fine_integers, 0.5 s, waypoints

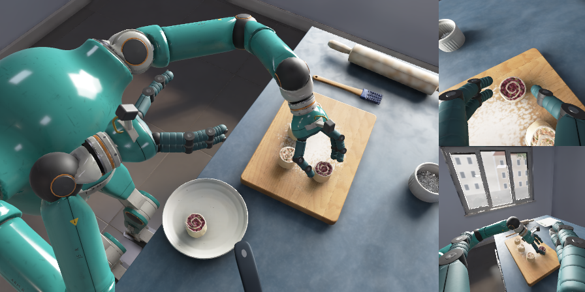R 387 77 348, 32 94 -7, 94 -33 -9, 126, tips 0 -75 146, 12 74 147, -12 74 147. L 609 283 66, 60 -21 -78, -43 -90 -10, 62, tips 0 40 146, 12 -39 147, -12 -39 147. Camera 643 -237 827, -30 47 -83, 85 53 0
38696,7670,34756,-15368,-9980,-13450,12610,0,-7487,14559,1151,7361,14675,-1152,7361,14675,60863,28311,6641,28200,-6986,10259,6206,0,4014,14562,1152,-3886,14692,-1151,-3918,14675

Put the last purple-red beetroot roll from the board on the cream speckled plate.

38685,7679,34762,-15366,-9982,-13451,12610,0,-7487,14560,1151,7360,14675,-1152,7360,14675,61506,28033,4591,28172,-6961,10303,6264,0,4012,14560,1151,-3920,14694,-1151,-3909,14680
